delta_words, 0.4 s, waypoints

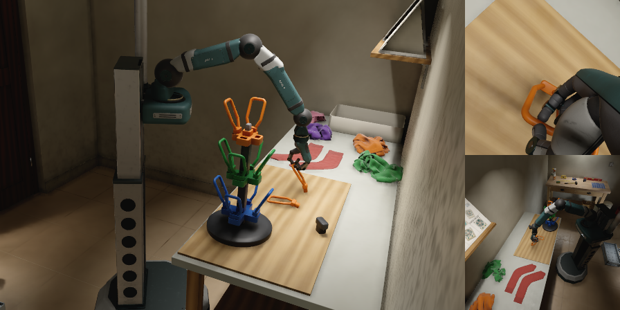R 315 765 1728, -49 83 27, 74 56 -37, 0, tips 18 35 106, 19 55 108, 6 44 67. Base. Camera 1727, 3 39 92, 100 -7 0

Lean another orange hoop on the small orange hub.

R right 15 up 13 near 7 cw 1 tipleft 3t500502500i501496498m500500500 B500500500
